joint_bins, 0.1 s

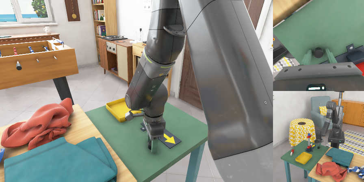R joints 26 45 101 0 33 -73, 415 -246 15, 0 0 -100, 74 -68 0, 48. Torso joints 411. Base. Camera 183 185 493, 52 -73 -44, -82 -58 -1

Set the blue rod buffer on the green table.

128 122 128 128 134 128 111 128 128 128 128
